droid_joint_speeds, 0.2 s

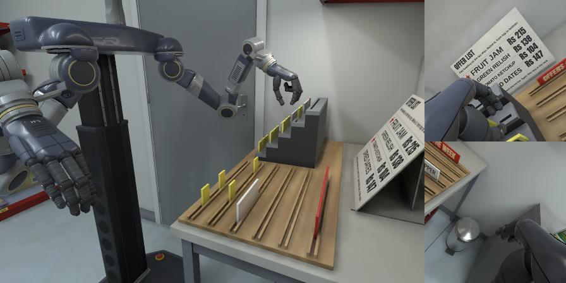R joints 105 45 -52 121 65 -101 -10, 320 -422 176, 0 0 -100, 100 0 0, 96, tips 15 -12 123, 21 106 124, 4 106 125, -13 107 122, -28 104 102. L joints 42 58 -37 104 35 -100 16, 545 268 251, 13 1 -99, -99 2 -13, 21, tips 15 -29 124, 24 -65 126, 7 -64 125, -10 -41 62, -21 -39 59. Torso joints 616. Base. Camera 729 -638 378, -46 84 -29, 88 47 -3

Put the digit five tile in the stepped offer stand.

[0.00, 0.00, 0.00, 0.00, 0.00, 0.00, 0.00, 0.00, 0.000, 0.000, 0.000, 0.000, 0.000, 0.000, 0.000, 0.000, 0.000, 0.000, 0.000, 0.000, 0.000, 0.000, 0.000, -0.16, -0.30, -0.40, 0.51, -0.32, -0.15, 0.52, 0.79, 0.000, 0.000, 0.000, 0.000, 0.000, 0.000, 0.000, 0.000, 0.000, 0.000, 0.001, 0.007, 0.000, 0.000, 0.000, 0.001, 0.000, 0.000, 0.00]
